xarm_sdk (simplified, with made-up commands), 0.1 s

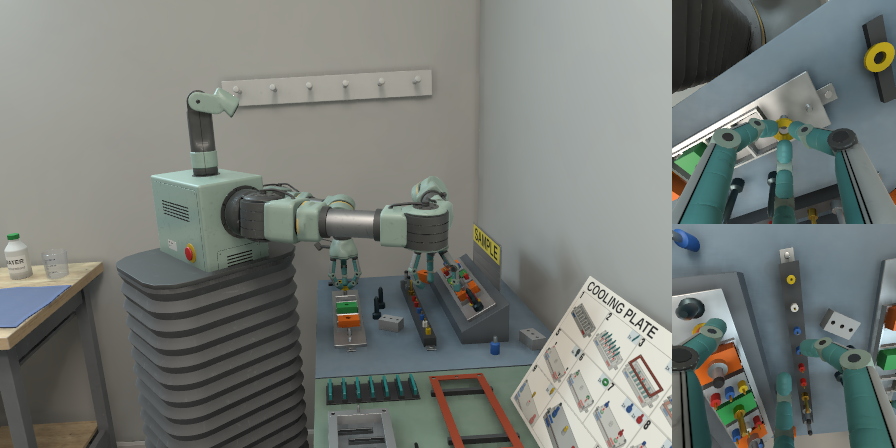R 458 -359 985, 0 0 -100, -20 98 0, 71, tips 0 -75 147, 24 14 147, -24 14 146. L 439 -31 903, 0 0 -100, 63 78 0, 15, tips 0 14 146, 14 -8 146, -14 -7 146. Base. Camera -593 -1238 1502, 62 74 -25, 76 -65 -6
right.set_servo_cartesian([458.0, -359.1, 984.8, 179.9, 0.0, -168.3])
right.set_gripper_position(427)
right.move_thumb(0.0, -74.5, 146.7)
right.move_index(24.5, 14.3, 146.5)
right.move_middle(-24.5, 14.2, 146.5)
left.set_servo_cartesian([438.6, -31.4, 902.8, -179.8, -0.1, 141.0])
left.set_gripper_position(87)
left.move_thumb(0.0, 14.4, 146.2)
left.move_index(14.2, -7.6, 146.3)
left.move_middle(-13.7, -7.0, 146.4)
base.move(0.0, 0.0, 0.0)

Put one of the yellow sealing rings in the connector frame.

right.set_servo_cartesian([458.0, -359.2, 984.7, 179.9, 0.0, -168.3])
right.set_gripper_position(431)
right.move_thumb(0.0, -74.6, 146.6)
right.move_index(24.6, 14.3, 146.5)
right.move_middle(-24.6, 14.2, 146.4)
left.set_servo_cartesian([438.5, -31.2, 899.0, -179.7, -0.1, 141.1])
left.set_gripper_position(0)
left.move_thumb(0.0, 9.3, 144.0)
left.move_index(6.2, -3.7, 142.3)
left.move_middle(-5.7, -3.1, 142.4)
